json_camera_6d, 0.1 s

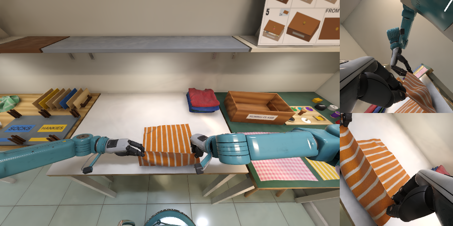R 109 172 477, 3 76 66, -32 -61 72, 0, tips 15 40 125, 21 49 125, 5 48 126. L -121 171 478, 71 47 52, -70 51 49, 0, tips 16 -43 124, 22 -51 126, 5 -47 125. Base. Head 0 46. Camera 1338, 0 -70 -72
{"right": {"position": [0.109, 0.172, 0.477], "rotation": [-0.946, 0.233, -0.227, -0.323, -0.613, 0.721], "gripper": 0.000, "thumb": [0.015, 0.040, 0.125], "index": [0.021, 0.049, 0.125], "middle": [0.005, 0.048, 0.126]}, "left": {"position": [-0.121, 0.171, 0.478], "rotation": [0.034, 0.718, -0.695, -0.703, 0.511, 0.494], "gripper": 0.000, "thumb": [0.016, -0.043, 0.124], "index": [0.022, -0.051, 0.126], "middle": [0.005, -0.047, 0.125]}, "base": [0.000, 0.000, 0.000], "head": [-0.001, 0.799]}

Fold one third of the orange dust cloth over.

{"right": {"position": [0.108, 0.161, 0.489], "rotation": [-0.951, 0.219, -0.217, -0.306, -0.589, 0.748], "gripper": 0.000, "thumb": [0.019, 0.072, 0.108], "index": [0.019, 0.028, 0.115], "middle": [0.005, 0.037, 0.120]}, "left": {"position": [-0.122, 0.167, 0.487], "rotation": [0.034, 0.717, -0.696, -0.704, 0.511, 0.493], "gripper": 0.000, "thumb": [0.019, -0.072, 0.108], "index": [0.018, -0.028, 0.115], "middle": [0.005, -0.037, 0.119]}, "base": [0.000, 0.000, 0.000], "head": [-0.001, 0.796]}
